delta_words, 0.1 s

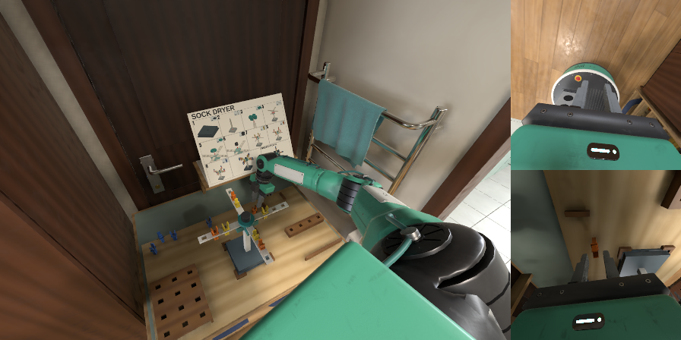R 5 761 642, -21 96 -17, 61 -1 -80, 28. L -290 953 -367, 0 100 0, -63 0 77, 30. Base. Head -38 42. Camera 1657, 0 66 75, 100 0 0

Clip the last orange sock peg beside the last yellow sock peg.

R left 1 down 3 tipaway 0 L right 0 B500500500 E500500
